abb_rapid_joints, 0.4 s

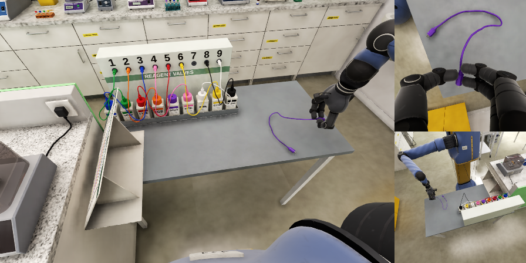R joints 110 91 -112 118 -84 -7 135, 531 -655 926, 12 -5 -99, 94 -32 13, 5, tips 0 -15 158, 15 10 160, -15 14 160. Torso joints 696. Base. Camera 129 -29 1507, 62 -16 -77, -25 -97 -1
MoveAbsJ [110.2,91.5,-111.7,118.1,-84.2,-7.4,135.2], vmax, fine, tool0;
g_MoveTo 4.6;
Set_thumb [0.0,-15.2,158.1];
Set_index [15.2,9.8,159.9];
Set_middle [-15.2,14.0,160.0];
Set_torso [695.9];
Set_base [0.0,0.0,0.0];

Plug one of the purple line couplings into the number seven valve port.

MoveAbsJ [110.6,92.6,-110.4,119.3,-85.1,-7.4,134.4], vmax, fine, tool0;
g_MoveTo 0.0;
Set_thumb [0.0,-3.8,152.0];
Set_index [15.2,1.2,154.4];
Set_middle [-15.2,4.1,155.0];
